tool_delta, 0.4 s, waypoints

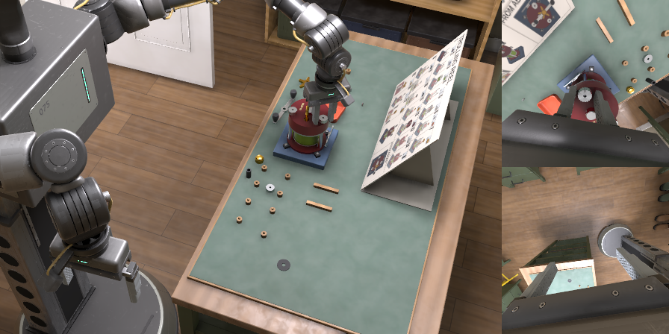R -232 960 569, 0 100 0, -96 0 27, 110. L 212 1259 1264, 0 100 0, -96 0 -29, 33. Base. Camera 1418, 1 76 65, 100 -2 0

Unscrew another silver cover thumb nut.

R500500500 L500500500500500613500 B500500500
